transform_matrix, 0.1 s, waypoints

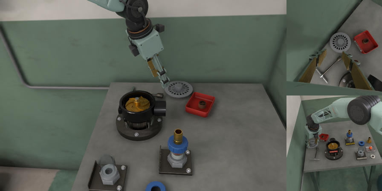R 902 783 885, 25 23 -94, 50 -86 -8, 73. Camera 941 -37 1426, -11 78 -61, 99 9 -6
matrix: 0.828 0.502 0.250 0.902 0.453 -0.862 0.228 0.783 0.330 -0.076 -0.941 0.885; gripper: 0.073

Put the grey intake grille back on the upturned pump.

matrix: 0.712 0.604 0.358 0.946 0.523 -0.796 0.304 0.786 0.469 -0.030 -0.883 0.885; gripper: 0.070
